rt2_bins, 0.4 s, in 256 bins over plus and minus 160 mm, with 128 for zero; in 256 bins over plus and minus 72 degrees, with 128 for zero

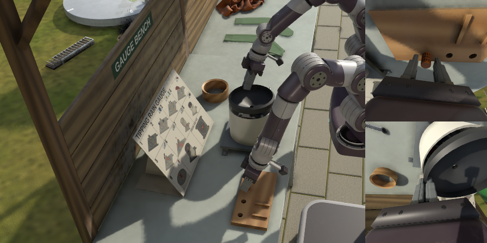R 470 -16 200, 29 18 -94, -39 92 5, 8. L 403 349 46, 31 -7 -95, 20 98 0, 40. Base. Camera 178 1436 1274, 29 -71 -64, -95 -29 -11

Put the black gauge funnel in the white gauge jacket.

0 128 128 119 128 127 127 255 128 128 128 128 128 128 147 128 128 128
